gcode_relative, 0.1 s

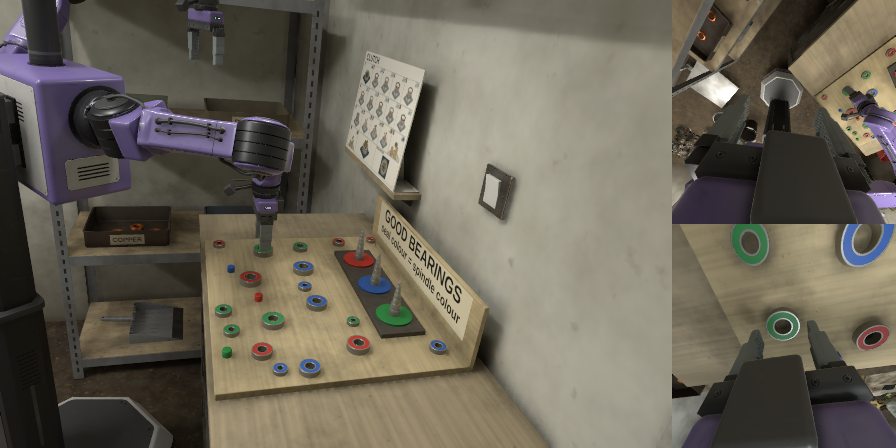R 398 -305 917, 0 0 -100, -58 -82 0, 64. L 492 50 1316, 0 0 -100, 0 -100 0, 94. Base. Camera -412 -1122 1481, 74 54 -40, 62 -78 11

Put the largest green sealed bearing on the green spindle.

T1 G91 G1 X0.1 Y0.0 Z-0.4
